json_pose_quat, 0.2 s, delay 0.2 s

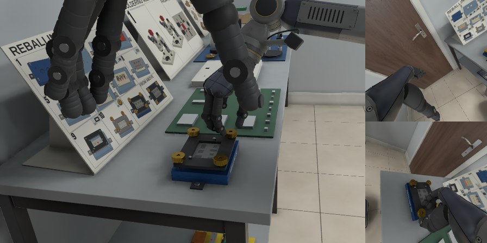R 405 -154 65, 0 0 -100, 69 72 0, 31, tips 14 24 124, 23 70 125, 6 69 125, -10 40 66, -22 39 60. L 362 289 302, 0 0 -100, -100 0 0, 96, tips 15 12 123, 21 -106 124, 4 -106 125, -13 -107 122, -28 -104 102. Base. Camera 272 521 390, 30 -86 -41, -95 -29 -9
{"right": {"position": [0.405, -0.154, 0.065], "rotation": [0.002, 0.374, 0.927, -0.001], "gripper": 0.031, "thumb": [0.014, 0.024, 0.124], "index": [0.023, 0.070, 0.125], "middle": [0.006, 0.069, 0.125], "ring": [-0.010, 0.040, 0.066], "little": [-0.022, 0.039, 0.060]}, "left": {"position": [0.362, 0.289, 0.302], "rotation": [0.000, 0.707, -0.707, -0.002], "gripper": 0.096, "thumb": [0.015, 0.012, 0.123], "index": [0.021, -0.106, 0.124], "middle": [0.004, -0.106, 0.125], "ring": [-0.013, -0.107, 0.122], "little": [-0.028, -0.104, 0.102]}, "base": [0.000, 0.000, 0.000]}

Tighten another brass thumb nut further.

{"right": {"position": [0.405, -0.155, 0.054], "rotation": [0.001, 0.374, 0.927, -0.001], "thumb": [0.015, 0.024, 0.124]}}
